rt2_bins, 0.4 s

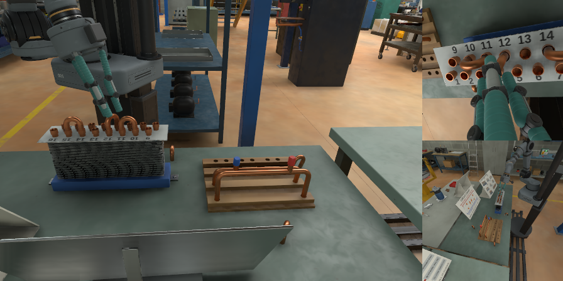R 307 309 212, 0 38 -93, 86 -47 -19, 24. Base. Camera 773 774 483, -80 -34 -49, -41 91 3

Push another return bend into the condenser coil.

0 95 174 138 127 131 115 183 128 128 128
